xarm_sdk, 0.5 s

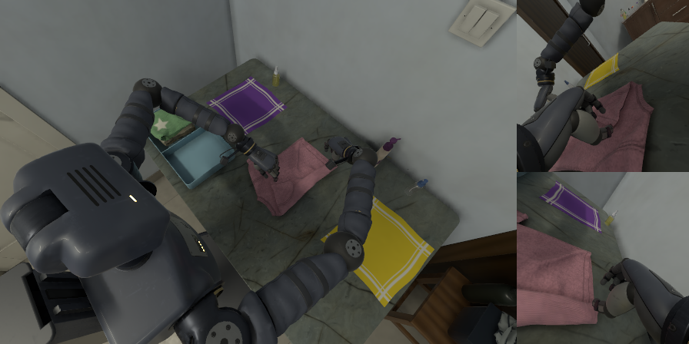R 707 -19 56, 6 12 -99, 41 90 14, 18, tips 15 24 124, 15 70 125, 7 43 74, -10 40 66, -22 39 59. L 461 64 52, 9 -33 -94, -25 91 -34, 15, tips 15 -26 124, 15 -69 125, 6 -43 74, -10 -40 66, -21 -39 59. Base. Camera 189 -203 876, 27 34 -90, 76 -65 -2
right.set_servo_cartesian([706.6, -18.7, 56.0, 172.1, 0.1, 155.7])
right.set_gripper_position(158)
right.move_thumb(15.3, 23.8, 124.3)
right.move_index(15.0, 70.3, 125.4)
right.move_middle(6.5, 43.1, 74.1)
right.move_ring(-9.7, 39.9, 66.1)
right.move_little(-21.7, 39.3, 59.3)
left.set_servo_cartesian([461.0, 63.9, 52.3, -160.2, 0.0, -164.4])
left.set_gripper_position(134)
left.move_thumb(15.4, -25.9, 124.3)
left.move_index(15.4, -68.6, 125.1)
left.move_middle(6.5, -43.5, 74.2)
left.move_ring(-9.9, -40.3, 65.7)
left.move_little(-21.4, -39.0, 59.4)
base.move(0.0, 0.0, 0.0)

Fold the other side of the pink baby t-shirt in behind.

right.set_servo_cartesian([695.2, -32.9, 65.3, 171.4, 0.3, 155.4])
right.set_gripper_position(93)
right.move_thumb(15.3, 27.8, 123.8)
right.move_index(15.4, 66.6, 124.9)
right.move_middle(6.5, 43.2, 73.7)
right.move_ring(-9.8, 40.5, 65.3)
right.move_little(-21.6, 39.3, 59.4)
left.set_servo_cartesian([472.4, 78.7, 61.8, -160.9, 0.2, -163.9])
left.set_gripper_position(86)
left.move_thumb(15.4, -28.5, 123.8)
left.move_index(15.4, -65.6, 124.6)
left.move_middle(6.4, -43.6, 74.4)
left.move_ring(-10.0, -40.7, 65.2)
left.move_little(-20.6, -38.9, 59.1)
base.move(0.2, 0.0, 0.0)
